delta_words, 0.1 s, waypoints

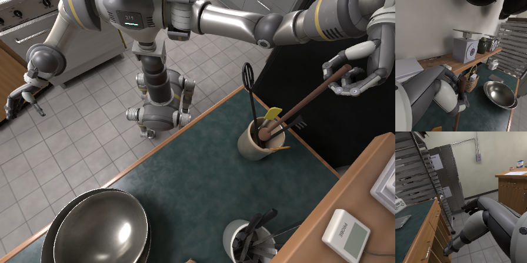R -574 598 282, 11 56 -82, -98 -8 -19, 81, tips 13 -10 103, 18 89 104, 3 90 105, -11 90 102, -24 88 86. L 247 253 195, -73 66 -17, -20 2 98, 3, tips 14 -27 90, 16 -48 92, 6 -38 54, -8 -36 48, -18 -35 44. Camera 820, 5 93 36, 100 -6 0

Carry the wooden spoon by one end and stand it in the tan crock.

R right 0 L right 32 down 42 away 27 ccw 8 close 3t501495498i501504498m500500500r500500500l500499499
